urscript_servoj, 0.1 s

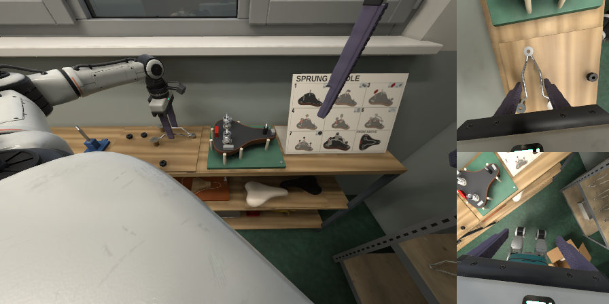R joints 139 7 -100 78 -42 98 -110, 372 10 353, 0 0 -100, 0 -100 0, 128. L joints 79 93 -83 91 89 -85 -49, 361 587 47, 2 3 -100, -73 -68 -3, 60. Torso joints 279. Base. Camera 130 53 468, 51 46 -73, 67 -75 0
servoj([2.4194, 0.1304, -1.7372, 1.3577, -0.7412, 1.7148, -1.9260]) # right
rq_move(0) # right
servoj([1.3852, 1.6154, -1.4471, 1.5861, 1.5521, -1.4861, -0.8482]) # left
rq_move(135) # left
set_torso([0.279])
set_base([0.000, 0.000, 0.0000])

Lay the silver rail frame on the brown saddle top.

servoj([1.3850, 1.6163, -1.4471, 1.5874, 1.5519, -1.4849, -0.8480]) # left
rq_move(176) # left
